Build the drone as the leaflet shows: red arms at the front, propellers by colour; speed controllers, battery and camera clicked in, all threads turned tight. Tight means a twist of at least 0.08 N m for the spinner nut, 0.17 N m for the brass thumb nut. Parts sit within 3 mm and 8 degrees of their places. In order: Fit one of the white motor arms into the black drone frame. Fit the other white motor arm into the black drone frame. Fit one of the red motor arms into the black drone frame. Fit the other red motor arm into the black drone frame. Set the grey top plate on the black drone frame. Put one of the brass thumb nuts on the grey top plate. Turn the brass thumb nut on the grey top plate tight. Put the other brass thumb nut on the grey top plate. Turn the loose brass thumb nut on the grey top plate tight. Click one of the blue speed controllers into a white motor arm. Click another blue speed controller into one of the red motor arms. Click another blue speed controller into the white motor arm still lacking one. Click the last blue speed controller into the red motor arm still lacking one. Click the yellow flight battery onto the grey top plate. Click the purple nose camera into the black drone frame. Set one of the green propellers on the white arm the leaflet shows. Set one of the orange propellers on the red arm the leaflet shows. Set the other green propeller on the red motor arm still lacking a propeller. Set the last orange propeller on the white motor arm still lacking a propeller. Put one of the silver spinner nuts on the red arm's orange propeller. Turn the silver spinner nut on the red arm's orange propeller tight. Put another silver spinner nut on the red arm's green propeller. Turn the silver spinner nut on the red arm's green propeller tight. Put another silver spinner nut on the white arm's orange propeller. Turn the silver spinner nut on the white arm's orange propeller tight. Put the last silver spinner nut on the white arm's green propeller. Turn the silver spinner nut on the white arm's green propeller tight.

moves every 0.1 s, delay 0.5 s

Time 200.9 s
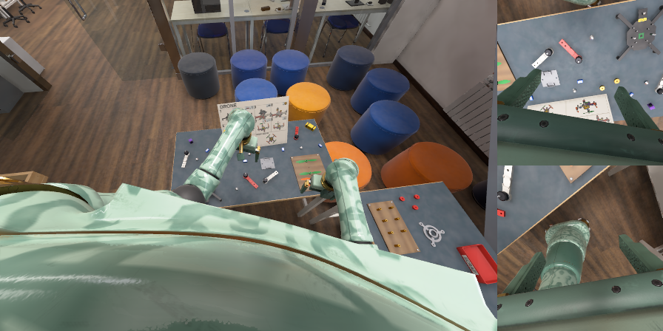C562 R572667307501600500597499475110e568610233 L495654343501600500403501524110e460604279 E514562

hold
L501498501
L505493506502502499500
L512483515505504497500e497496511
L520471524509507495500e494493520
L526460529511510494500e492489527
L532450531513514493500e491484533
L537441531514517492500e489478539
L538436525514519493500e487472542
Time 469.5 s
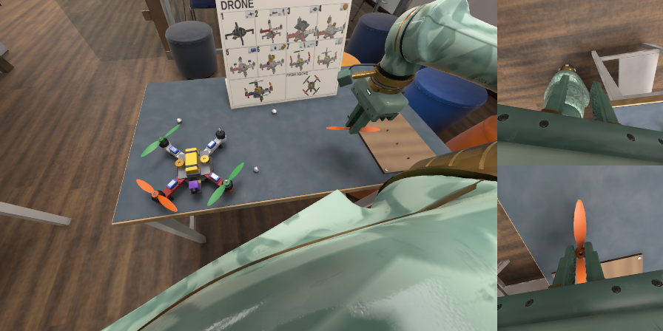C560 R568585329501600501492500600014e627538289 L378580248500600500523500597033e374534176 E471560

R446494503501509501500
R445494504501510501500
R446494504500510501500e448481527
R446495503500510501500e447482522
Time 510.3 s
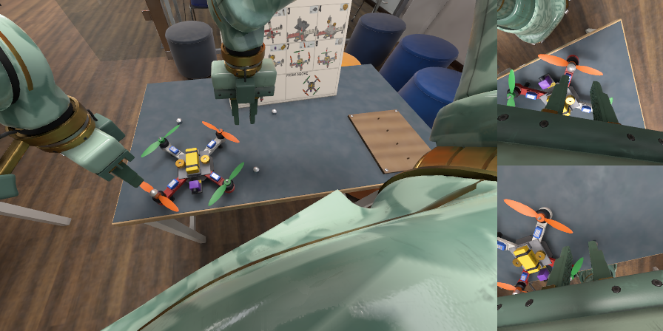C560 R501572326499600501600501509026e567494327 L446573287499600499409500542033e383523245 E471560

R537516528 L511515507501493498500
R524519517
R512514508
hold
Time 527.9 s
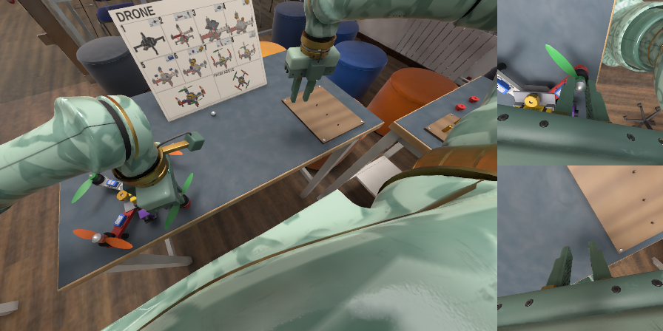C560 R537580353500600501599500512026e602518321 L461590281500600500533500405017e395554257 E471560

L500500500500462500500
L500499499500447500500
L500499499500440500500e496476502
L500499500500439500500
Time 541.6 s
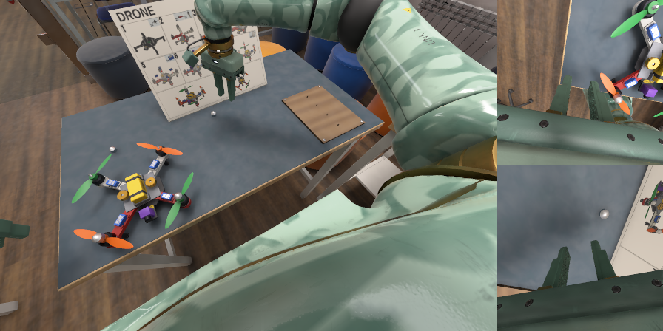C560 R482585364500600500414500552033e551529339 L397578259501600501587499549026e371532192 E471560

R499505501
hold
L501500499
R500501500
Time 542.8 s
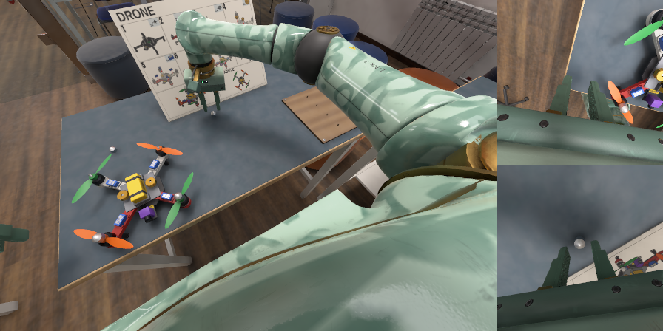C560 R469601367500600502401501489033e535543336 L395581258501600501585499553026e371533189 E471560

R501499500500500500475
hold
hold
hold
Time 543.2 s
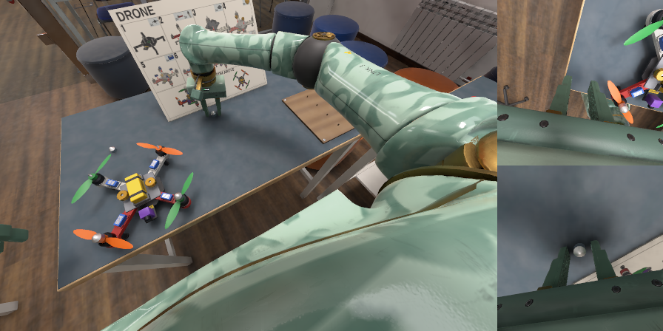C560 R469606367501600501401501489033e534545335 L395581258501600501585499553026e371533189 E471560

R500497499
R499485498500497500500
R498472496500493500500
R495470492500488500500
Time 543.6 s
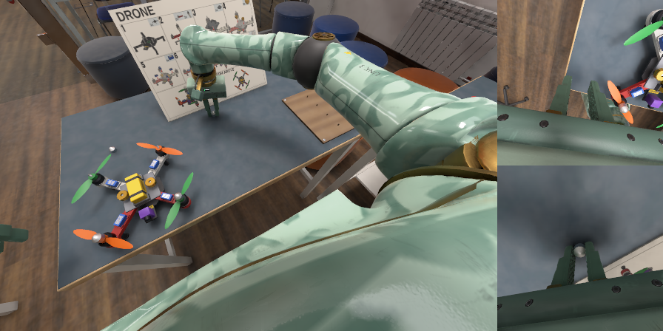C560 R469606367501600501401501489017e534545335 L395581258501600501585499553026e371533189 E471560

R493475488500483500500
R491480484500481500500
R490482482500481500500
R488485480500482500500
R488487480500482500500
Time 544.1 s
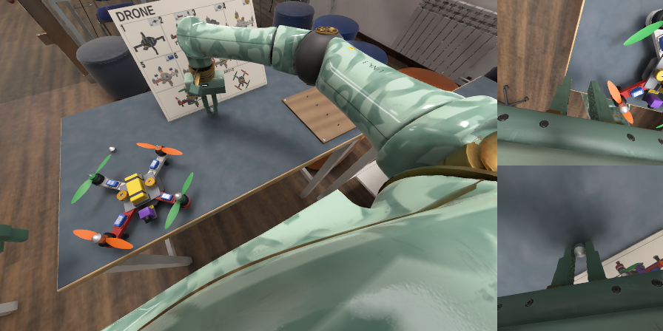C560 R469600366500600501401501484017e535542336 L395581258501600501585499553026e371533189 E471560

R488489480499481500500
R487489479499481500500
R487490479500482500500
R487491478500482500500
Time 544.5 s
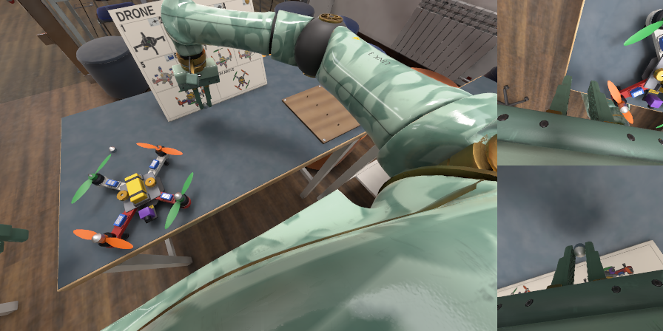C560 R465591360500600502409501460017e533539336 L395581258501600501585499553026e371533189 E471560

R487493478500481500500
R487493478500481500500
R487493478500482500500
R487493478500482500500
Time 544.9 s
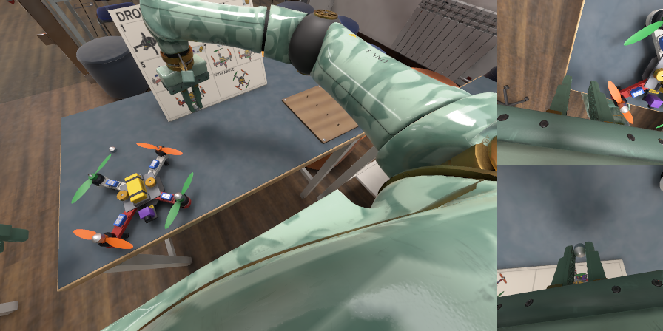C560 R459586352500600501423501436017e530537335 L395581258501600501585499553026e371533189 E471560

R487494478500482500500
R487494478500482500500
R486495477499481500500
R486495477500481500500
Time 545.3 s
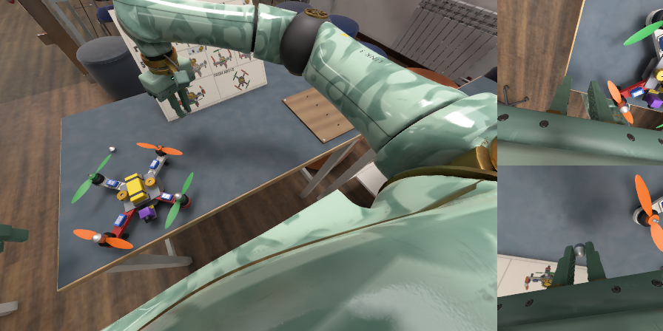C560 R454583342500600502443502418017e525536333 L395581258501600501585499553026e371533189 E471560

R486497477500482500500
R487500477500482500500
R488507479500485501500
R489512482500489501500
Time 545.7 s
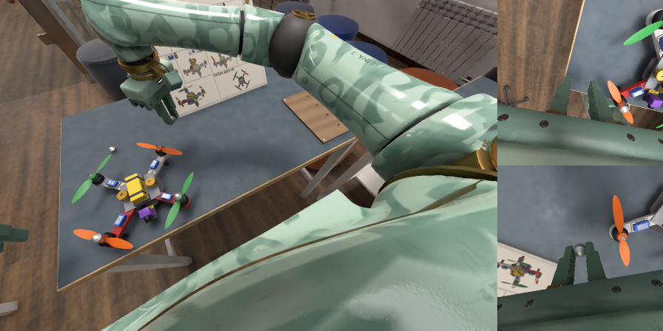C560 R448580333500600502467502406017e519536331 L395581258501600501585499553026e371533189 E471560

R494509489500494500500
R498503496
hold
hold
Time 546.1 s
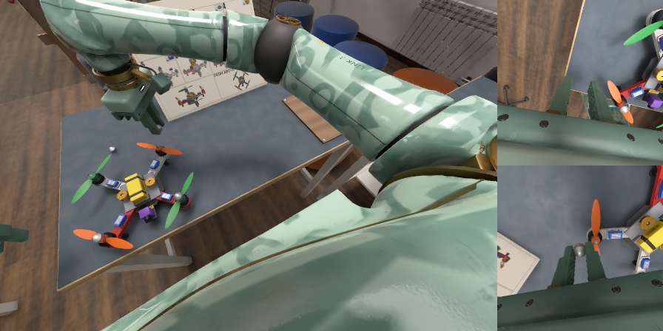C560 R442580324501600502494502400017e513537327 L395581258501600501585499553026e371533189 E471560

R501500500
R500502499
R500504499
R500505499
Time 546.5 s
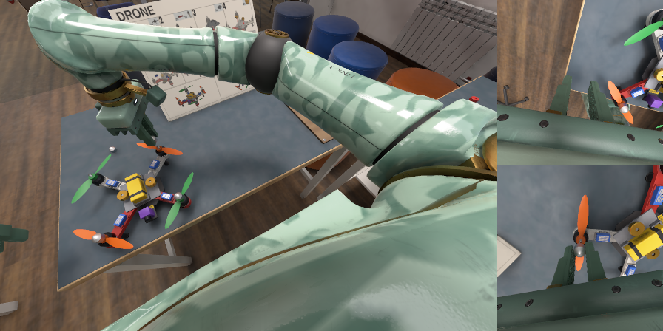C560 R439583319500600502505502400017e510540325 L395581258501600501585499553026e371533189 E471560

R501505499
R501505499
R500505500
R500504500
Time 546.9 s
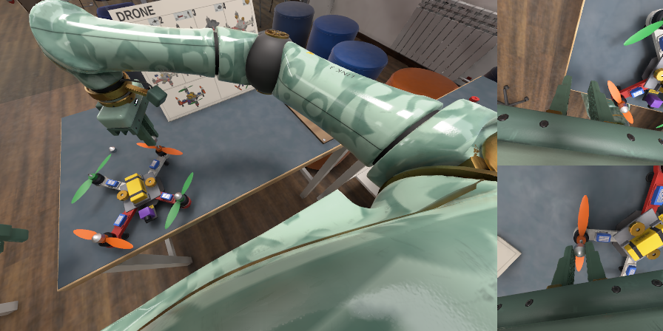C560 R439583319500600502504502400017e510540325 L395581258501600501585499553026e371533189 E471560

R500504499
R501505499
R501505499
R500505500
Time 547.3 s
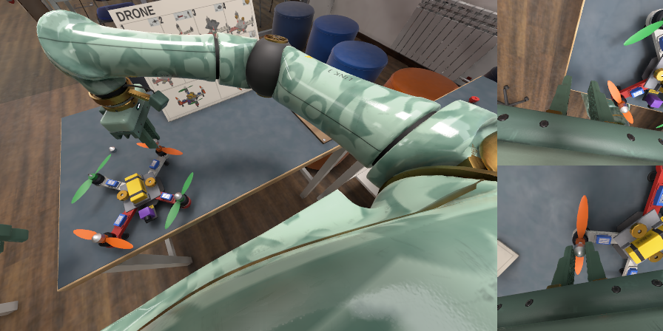C560 R439586318500600502504502400017e510542324 L395581258501600501585499553026e371533189 E471560

R500505500
R500505500
R500507500
R500500500
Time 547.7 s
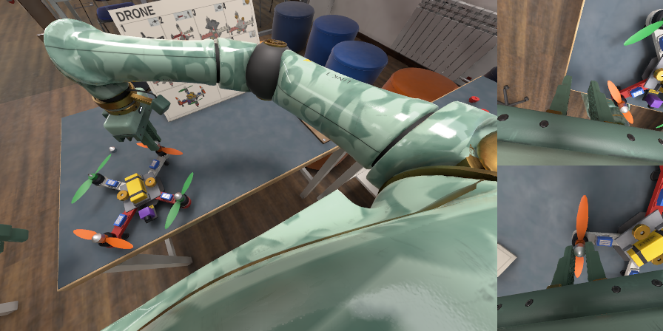C560 R439588318500600502504502400017e510543324 L395581258501600501585499553026e371533189 E471560

hold
hold
hold
hold
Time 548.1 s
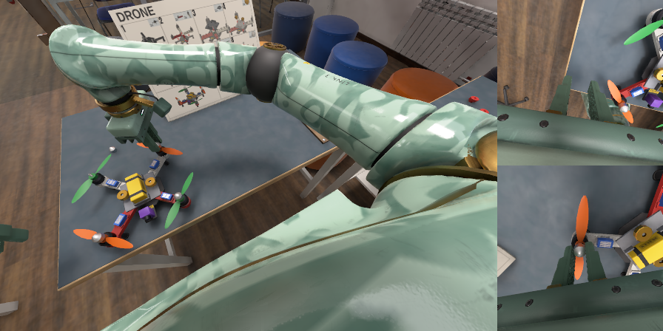C560 R438589319500600502504502400017e510544324 L395581258501600501585499553026e371533189 E471560

hold
R500500500500509501504
R500500500500520501500
R500500500500536500500
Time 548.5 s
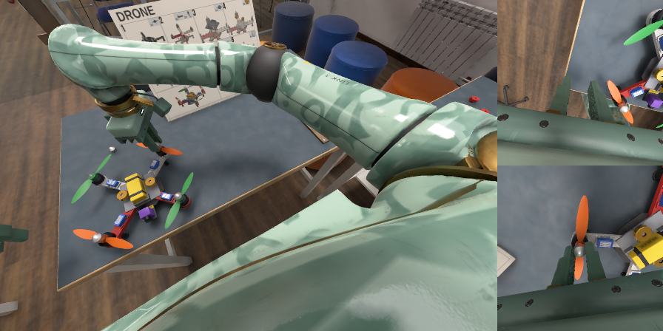C560 R439589319500600502504502400017e510544324 L395581258501600501585499553026e371533189 E471560

R500500500499549500500
R500500500500556500500
R500500499500557500500
R500500499500557500500
R501500499500557500500
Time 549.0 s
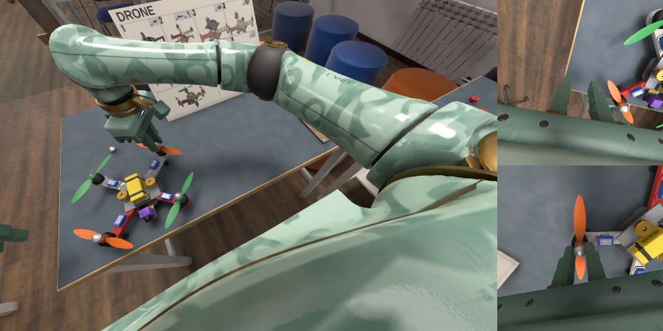C560 R439589319500600502491502400017e510543325 L395581258501600501585499553026e371533189 E471560

R501500499500557500500
R501500499499557499500
R500501499499558499500
R500501499500558500500
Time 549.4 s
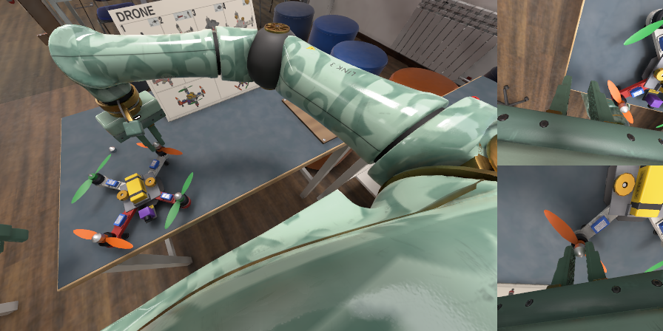C560 R439589319500600502424501435017e511537325 L395581258501600501585499553026e371533189 E471560

R501501499500557500500e498481497
R501501499500555499500
R501501499500542499500
R500501499500528500500
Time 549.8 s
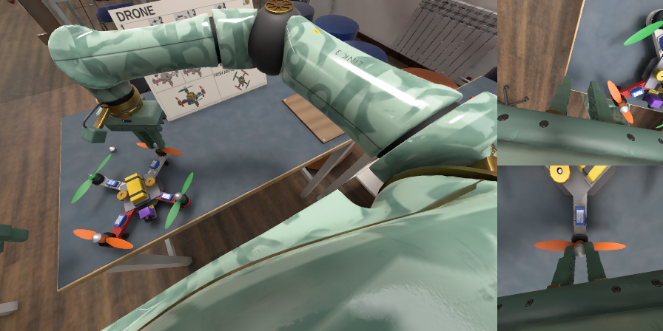C560 R439589319500600502401499512017e511531326 L395581258501600501585499553026e371533189 E471560

R500501499500521500500
R500501499500519500500
R500501499500519500500
R500501499500521500500
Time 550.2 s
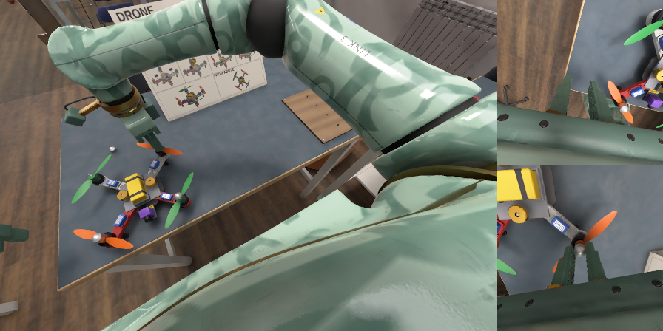C560 R439589319500600502442498582017e510524324 L395581258501600501585499553026e371533189 E471560

R500501498499534500500
R500501498499548500500
R500501498500555500500e496481491
R500501498500557499500
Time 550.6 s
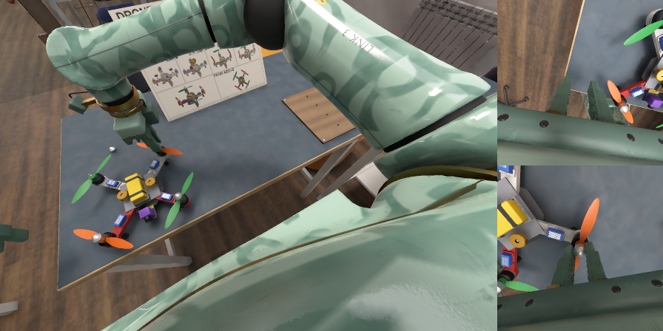C560 R439589319500600502475498597017e510521323 L395581258501600501585499553026e371533189 E471560

R500501499500557499500e498493495
R500501499500558500500e499501500
R500501499500558500500e501502501
R500501499500555500500e501500500
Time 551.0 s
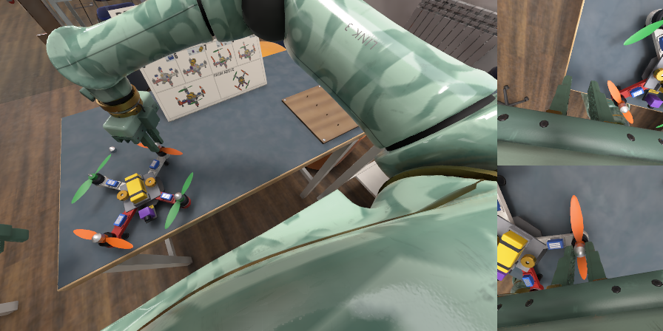C560 R439589319500600502524499597017e509517322 L395581258501600501585499553026e371533189 E471560

R500501499500543500500e499503501
R501501499500527500510
R501501499500505500509
R501501499500485500500
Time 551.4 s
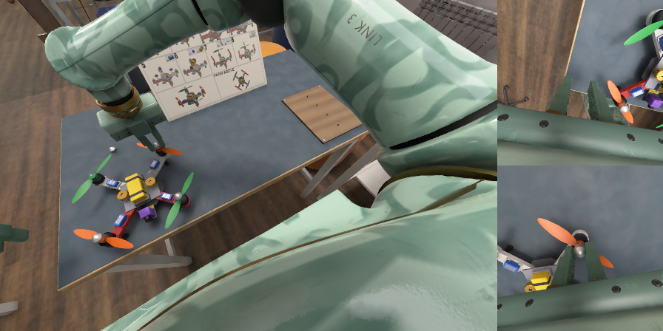C560 R439589319500600502588499547017e508513320 L395581258501600501585499553026e371533189 E471560

R500499500500463500500
R500499500500447500500
R500499500500440500500
R500499500500439500500
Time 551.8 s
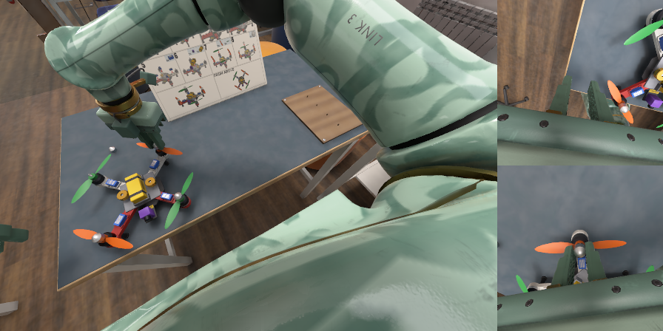C560 R439589319500600502599501486017e508512319 L395581258501600501585499553026e371533189 E471560

R501499500500438500500e503516505
R501500500500438500500
R500500500500439500500
R500500500500439500500
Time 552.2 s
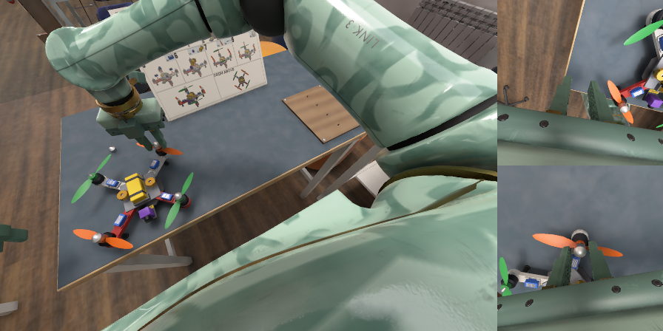C560 R439589318500600502595500531026e509517322 L395581258501600501585499553026e371533189 E471560

R500499500500439501500
R500499499500438501500
R501500499500438500500
R500500500501439500500
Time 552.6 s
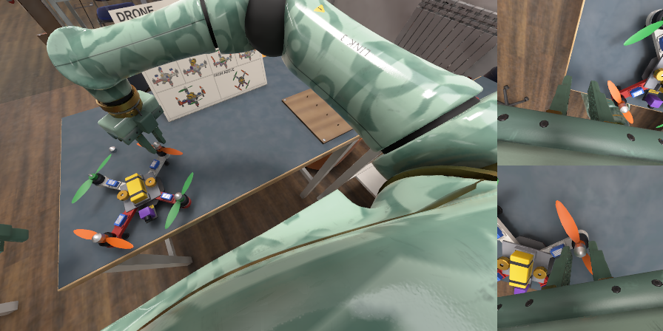C560 R439589319500600502535499594026e510525324 L395581258501600501585499553026e371533189 E471560

R500500500501439500500
R500499499500439500500
R500499500500439500500
R500500500500439501500
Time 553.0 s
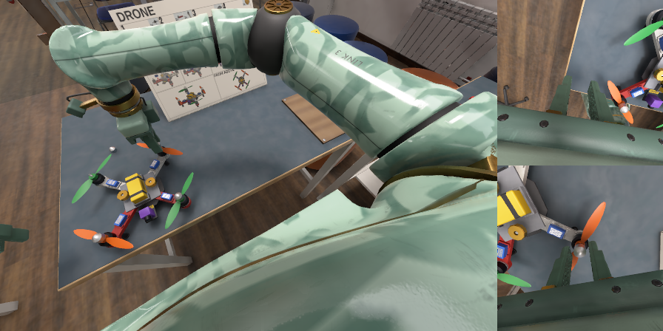C560 R439589319500600501448499586026e511533326 L395581258501600501585499553026e371533189 E471560

R501500500500439501500
R501500500501438500500
R500499500501438500500
R500500500500439500500
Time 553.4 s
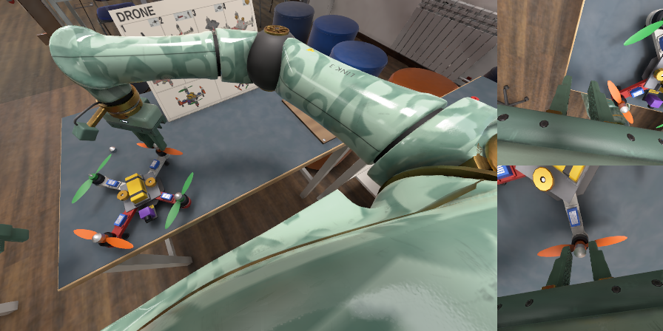C560 R439589319500600501401500514026e511540325 L395581258501600501585499553026e371533189 E471560

R501500499500439500500
R501500499500441501500
R500499500500454501500
R500500500501472500485
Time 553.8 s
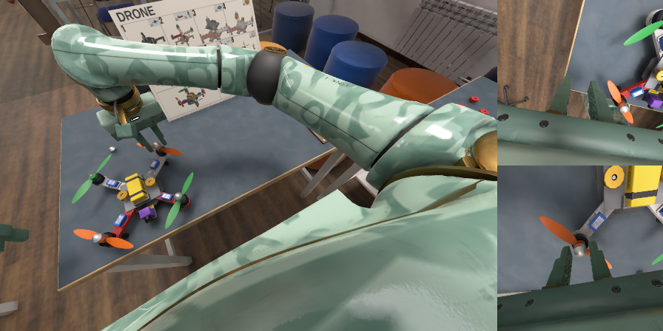C560 R439589319500600501428501431026e510547324 L395581258501600501585499553026e371533189 E471560

R500500500501495500500
R500500500500515500500
R500500500500537500500
R501500500500553500500
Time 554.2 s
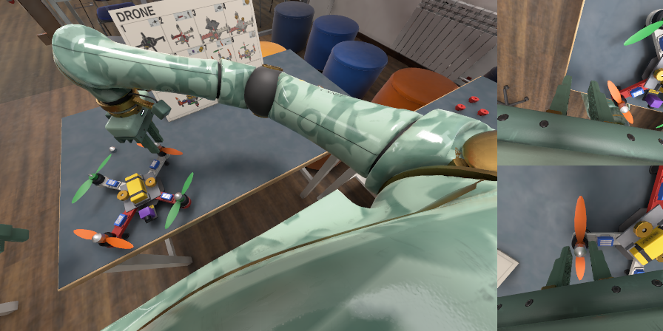C560 R439589318500600501508501400026e509553322 L395581258501600501585499553026e371533189 E471560

R501500499500560500500
R501500499499561500500
R500500499499562499500e500487503
R500500499499561499500
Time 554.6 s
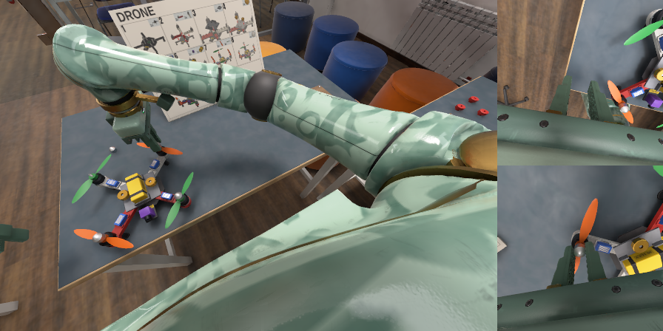C560 R439589319500600501521502402017e509553321 L395581258501600501585499553026e371533189 E471560

R500500499500561500500
R501500499500561500500
R501500499500562499500
R501500499500562499500
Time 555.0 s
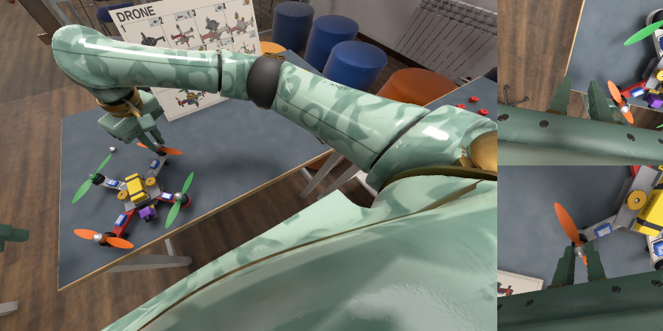C560 R439589319499600502443501418017e510547324 L395581258501600501585499553026e371533189 E471560

R501500499500561500500
R501500499500561500500
R501500499499561499500
R501501499499561499500
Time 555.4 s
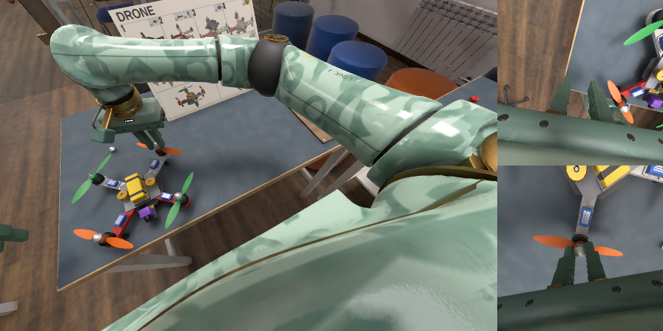C560 R439589319499600502400499493017e511541325 L395581258501600501585499553026e371533189 E471560

R501501498500562500500
R501501498500562500500
R501501498499561499500
R501501498499560499500
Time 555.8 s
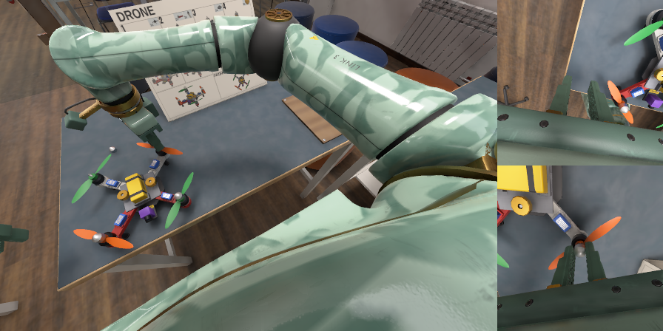C560 R439589319499600502432498574017e511533326 L395581258501600501585499553026e371533189 E471560

R501501498500561499500
R501501498500562500500
R501501498500561500500
R501501498500558499500
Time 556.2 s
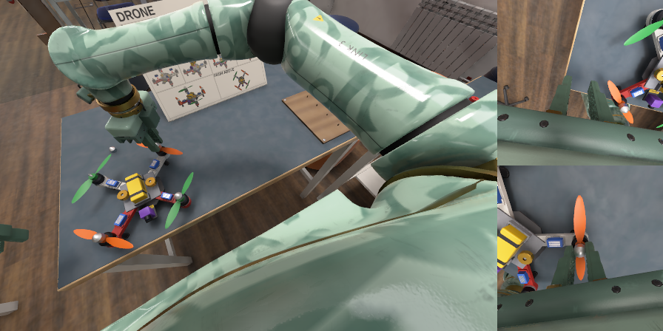C560 R439589319499600502516498599017e511526325 L395581258501600501585499553026e371533189 E471560

R501501498499545499500e495486492
R501501498500529500500
R501501498500514500500
hold
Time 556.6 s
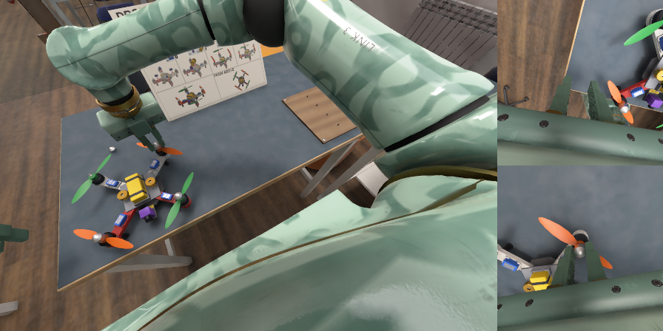C560 R439589319500600502587500549017e509519323 L395581258501600501585499553026e371533189 E471560

hold
R500499500500500500500
hold
hold
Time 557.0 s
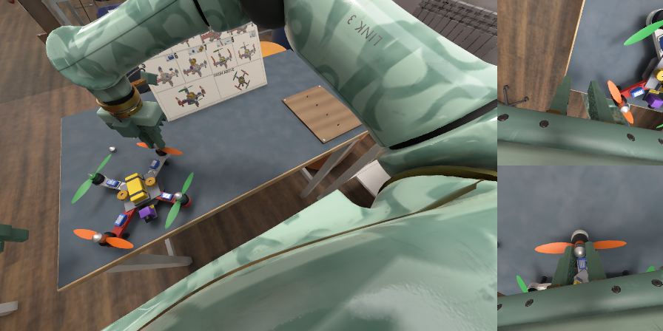C560 R439589319499600502599501485017e508513320 L395581258501600501585499553026e371533189 E471560

hold
R501500499500490500510
R501501498500478500509
R501501498500462500500
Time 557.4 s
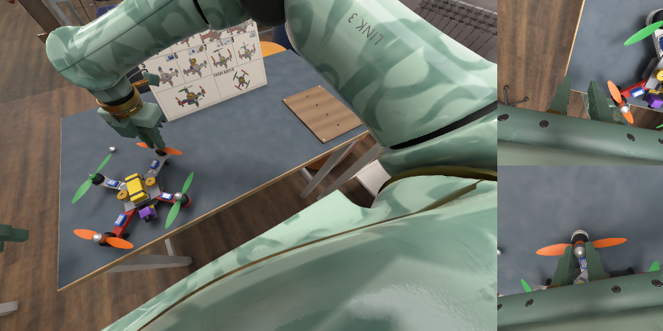C560 R439589319499600502598501480017e508512320 L395581258501600501585499553026e371533189 E471560

R500500499500448500500
R500500500500440500500
R500500500500439500500
R500499500500438500500
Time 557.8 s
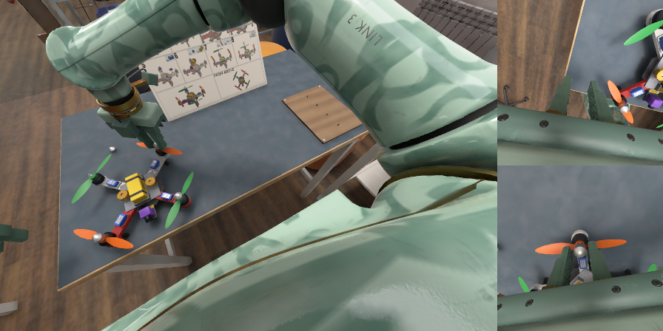C560 R439589319500600502599501490027e508513320 L395581258501600501585499553026e371533189 E471560

R500499500500438500500e503516504
R501500500500439500500
R501500500500439501500
R500500499500439501500
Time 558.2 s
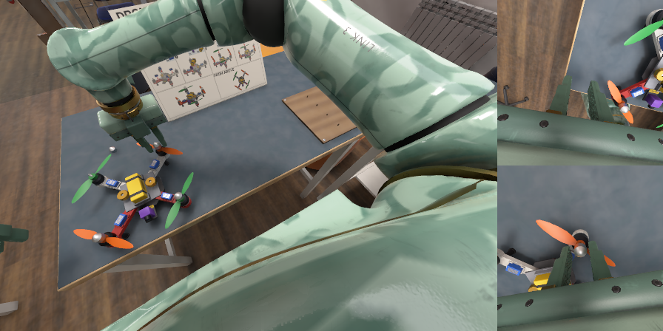C560 R439589319500600501579499561026e509520323 L395581258501600501585499553026e371533189 E471560

R500499499501439500500
R500499500501438500500
R500500500500438500500
R501500500500439500500
